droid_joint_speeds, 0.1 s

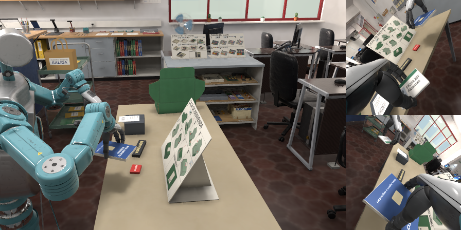R joints 70 67 -53 134 79 -68 13, 421 -192 162, 0 0 -100, 64 77 0, 96, tips 14 -13 122, 21 104 125, 4 104 125. L joints 45 45 -23 138 64 -93 16, 414 171 153, 0 0 -100, -71 71 0, 53, tips 15 -6 125, 21 -75 125, 4 -73 126. Torso joints 231. Base. Camera 239 -1180 715, 37 84 -39, 91 -41 0

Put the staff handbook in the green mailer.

[0.00, 0.01, 0.01, 0.03, 0.00, 0.00, 0.02, 0.09, 0.000, 0.000, 0.000, 0.000, 0.000, 0.000, 0.000, 0.000, 0.000, -0.01, 0.01, 0.01, 0.03, 0.01, 0.00, 0.01, 0.60, 0.000, 0.000, 0.000, 0.000, 0.000, 0.000, 0.000, 0.000, 0.000, 0.000, 0.077, 0.309, -0.12]
